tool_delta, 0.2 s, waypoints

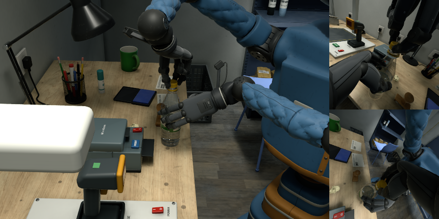R 34 448 863, 0 100 0, 65 0 76, 22, tips 17 27 123, 25 67 125, 6 64 124, -14 43 56. L 38 552 870, -61 58 55, 67 0 75, 53, tips 17 -17 123, 27 -87 127, 6 -87 125, -16 -85 121. Camera 673, 1 53 85, 100 -2 0

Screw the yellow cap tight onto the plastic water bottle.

R500500502500500500485t505532487i498480493m500485494r500499500 L500500500500500500485t501472493i501507500m500520496r500500500
